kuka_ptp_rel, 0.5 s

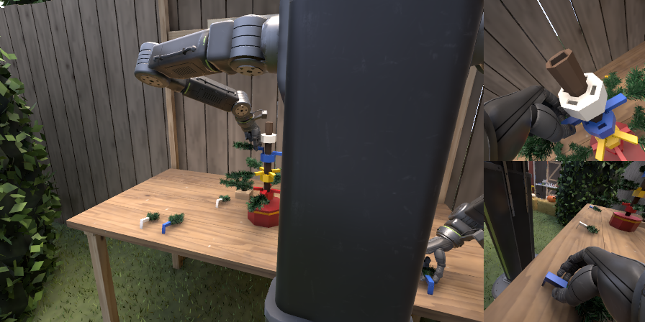R joints 39 46 -101 66 130 -54 -92, 249 -246 28, -51 -1 -86, -1 100 0, 18, tips 13 24 105, 20 54 105, 5 55 105, -8 34 55, -18 33 50. L joints 72 81 -99 121 38 -41 73, 460 312 299, 4 -16 -99, -100 -9 -2, 7, tips 13 -27 105, 21 -46 106, 5 -48 105, -8 -36 47, -18 -35 42. Torso joints 850. Base. Camera -491 27 541, 90 33 -29, 34 -94 0

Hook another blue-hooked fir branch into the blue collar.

R: GRIP(0.0)
R: SET_thumb({thumb_x 0.1, thumb_y 4.0, thumb_z 0.1})
R: SET_index({index_x -0.9, index_y -6.7, index_z 0.1})
R: SET_middle({middle_x 0.0, middle_y -6.9, middle_z 0.1})
L: PTP_REL {A1 -1.05, A2 -0.51, A3 -0.10, A4 -0.75, A5 -1.41, A6 0.72, A7 0.98}
L: GRIP(0.0)
L: SET_thumb({thumb_x 1.0, thumb_y -0.3, thumb_z -0.7})
